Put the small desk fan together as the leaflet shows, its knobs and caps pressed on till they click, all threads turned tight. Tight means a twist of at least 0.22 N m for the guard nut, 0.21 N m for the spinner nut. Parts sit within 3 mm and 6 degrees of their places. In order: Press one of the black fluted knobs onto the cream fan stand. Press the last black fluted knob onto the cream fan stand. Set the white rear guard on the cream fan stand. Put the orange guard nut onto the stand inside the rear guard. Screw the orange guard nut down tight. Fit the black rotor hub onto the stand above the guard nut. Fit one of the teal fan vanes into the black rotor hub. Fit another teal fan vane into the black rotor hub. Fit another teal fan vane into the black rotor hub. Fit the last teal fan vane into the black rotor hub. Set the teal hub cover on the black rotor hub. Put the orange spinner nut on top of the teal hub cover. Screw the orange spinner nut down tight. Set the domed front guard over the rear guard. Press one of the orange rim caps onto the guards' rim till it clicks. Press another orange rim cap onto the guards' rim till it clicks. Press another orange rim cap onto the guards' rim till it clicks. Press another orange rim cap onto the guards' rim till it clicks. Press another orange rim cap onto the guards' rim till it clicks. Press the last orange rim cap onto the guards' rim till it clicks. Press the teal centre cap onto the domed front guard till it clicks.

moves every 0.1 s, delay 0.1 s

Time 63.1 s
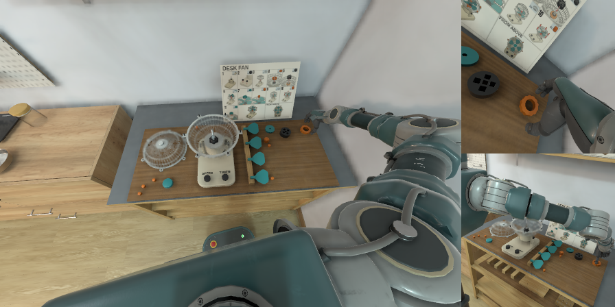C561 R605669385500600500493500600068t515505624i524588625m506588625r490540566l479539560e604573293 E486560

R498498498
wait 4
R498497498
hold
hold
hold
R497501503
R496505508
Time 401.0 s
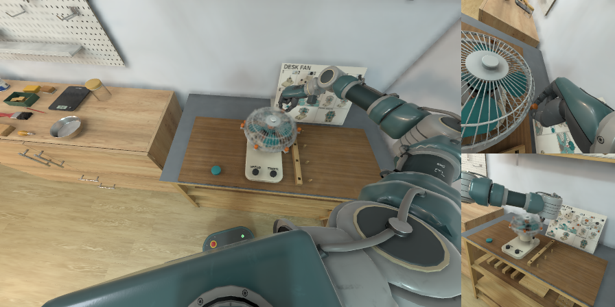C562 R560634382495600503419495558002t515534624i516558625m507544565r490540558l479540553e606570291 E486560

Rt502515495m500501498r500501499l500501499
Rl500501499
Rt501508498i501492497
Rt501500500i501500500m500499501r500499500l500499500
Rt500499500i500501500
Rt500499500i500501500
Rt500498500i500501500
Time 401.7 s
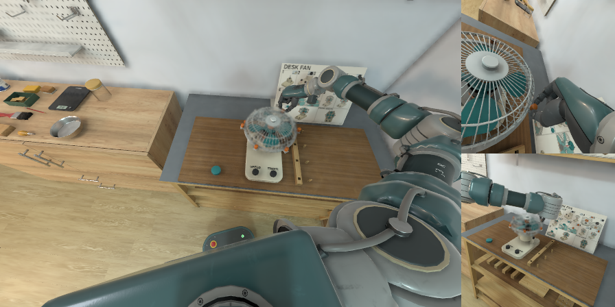C562 R560634382495600503419494558005t515533624i517560626m507544564r490540557l478541552e606570291 E486560

Rt500498500i500502500
Rt500495500i499506500m500499503r500500502l501499502
R499499499t501497500i499505500m500497504r500501505l501499505
Rm500500507r500500505
Rt500499500
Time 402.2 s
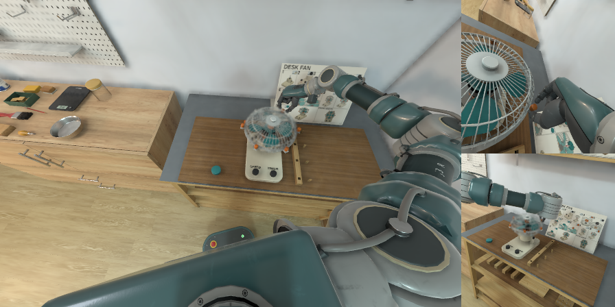C561 R560634382495600503419494558010t515528624i516566626m507542567r490540560l479539555e606570292 E486560

Rm499501503r500500502l500500502
Rm499500502r500500502l500500502
R499499498m500500502r500500502
Rm500500502r500500502l500500502
R499498498m500500502r500500502
R499496498
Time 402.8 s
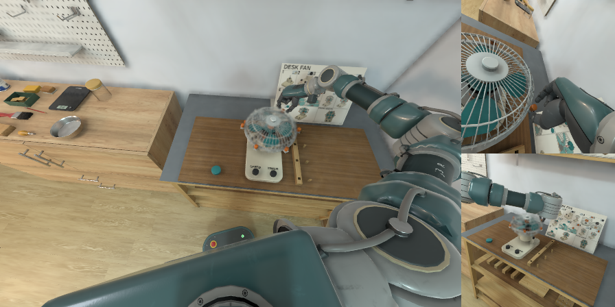C561 R560633382495600503419494558012t515528624i516566626m506543573r490540565l478539559e606570292 E486560

R499492499m500501501
R499489499
R499485499
R499481498
R499478498
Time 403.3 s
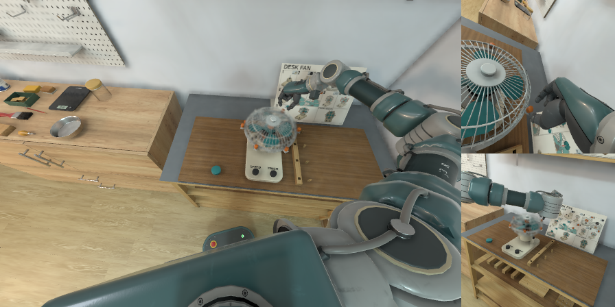C561 R560627382495600503419494558012t515528624i516566626m506544574r490540566l478539559e607568291 E486560

R499477498
R499479499
R499484499
R499490499
hold
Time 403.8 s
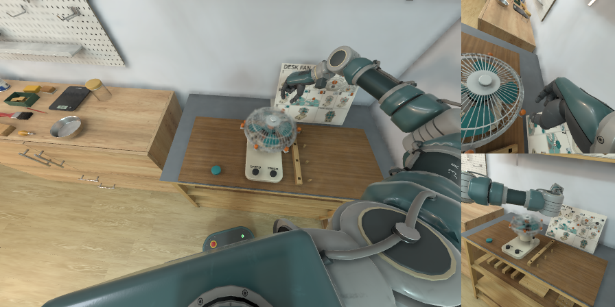C561 R560618382495600503419495558012t515528624i516566626m506544574r490540566l478539559e608566291 E486560

hold
hold
B502503497
B507513490
B515527480
B522540471
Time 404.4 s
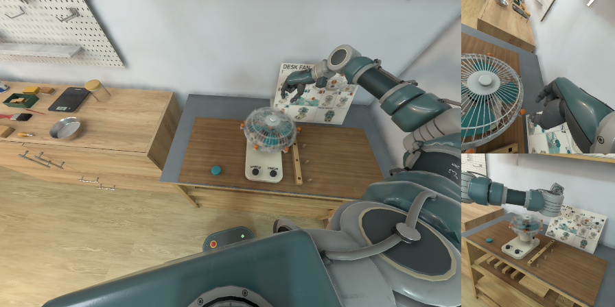C561 R559618382495600503419494558012t515528624i516566626m506544574r490540566l478539559e604566291 E486560

B526548465
B528550463
B527547465
B522539470
B516528478
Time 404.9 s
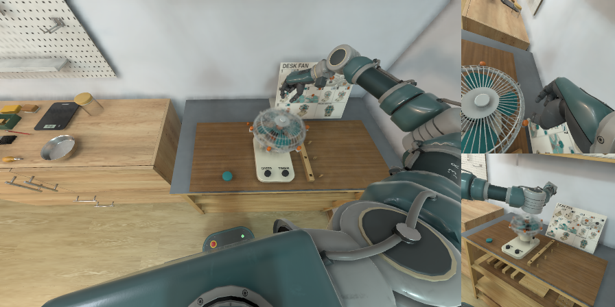C561 R560618382496600503419495558012t515528624i516566626m506544574r490540566l478539559e608566290 E486560

B508514489
hold
hold
hold
hold
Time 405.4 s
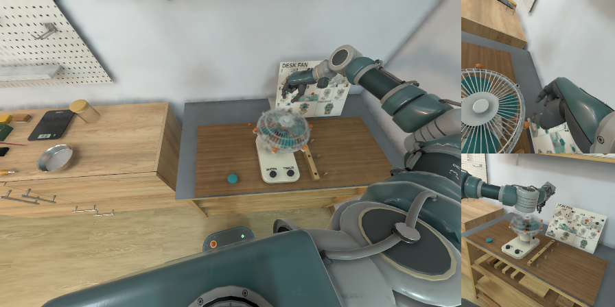C561 R560618382495600503419494558012t515528624i516566626m506544574r490540566l478539559e607566290 E486560

hold
hold
hold
R500499498
hold
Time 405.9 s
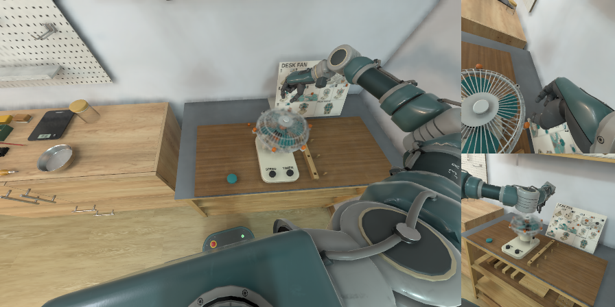C561 R560618382495600503419495558012t515528624i516566626m506544574r490540566l478539559e608566291 E486560

Ri499499499
R497497499500502500500t500497500i499502499
R495493500500506500500
R493494501500511500500t500498500
R490499503501515500500
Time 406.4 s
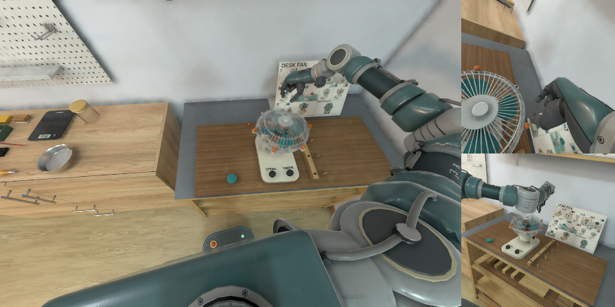C562 R559617382495600503422495563015t515525624i515568625m506544574r490540566l478539559e608565290 E486560

R488503504501517500500
R488504503500518500500
R487505503500519500500
R487506503501519500500
R487506503501518500500
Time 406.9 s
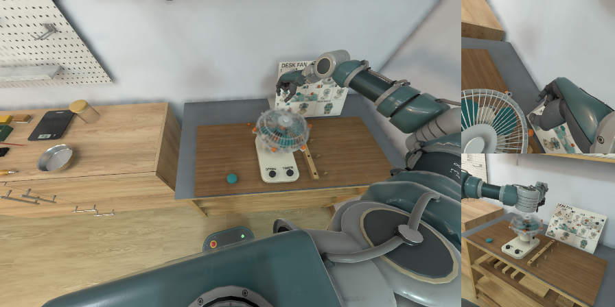C561 R553619385497600504447495585016t515525624i515568625m506544574r490540566l478539559e608565291 E486560

R487505503500518500500
R487505504500519500500
R487505504500519500500
R487506503500519500500
R487506503501519499500e488505513
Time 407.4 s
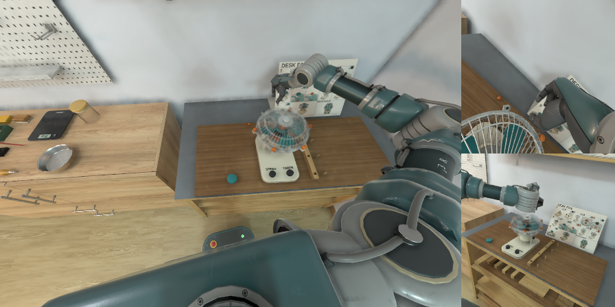C561 R547622388498600505479495598016t515525624i515568625m506544574r490540566l478539559e603568296 E486560

R487505504501519499500e486504515
R487505504501518500500
R487505504501518500500
R488505504500519500500
R488506504500519500500
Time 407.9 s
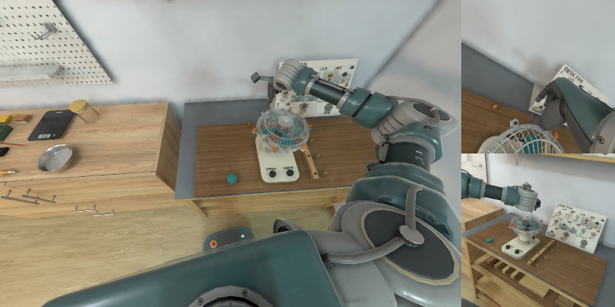C561 R540626390500600506513494599016t515525624i515568625m506544574r490540566l478539559e595572304 E486560

R487508504500519499500
R487510503500518499500
R487513503501518500500
R488515503501518500500
R488516504500519499500
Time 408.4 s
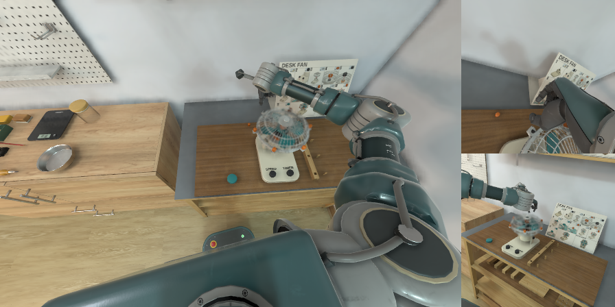C562 R534632393502600506546494588016t515525624i515568625m506544574r490540566l478539559e582578311 E486560

R488516505500519499500
R487517504500518500500e468509513
R488520503501518500500e467509511
R488524504501518499500
R489534503500516499500
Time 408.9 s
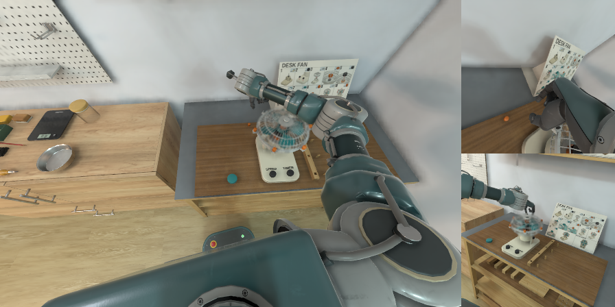C562 R528642396504600504574494567016t515525624i515568625m506544574r490540566l478539559e565584317 E486560

R492543502500511500500
R496545500501506500500
R499540499
R500529498
R500519499
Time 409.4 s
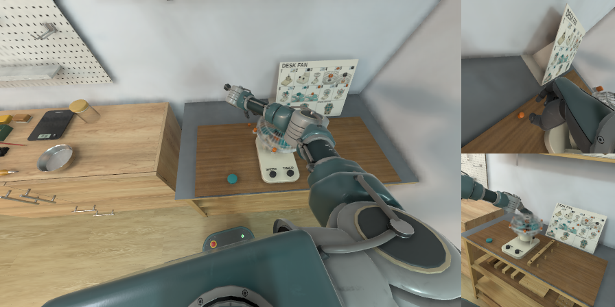C562 R526664397505600503583494556016t515525624i515568625m506544574r490540566l478539559e552593316 E486560

R499510499
hold
hold
R500499498
hold
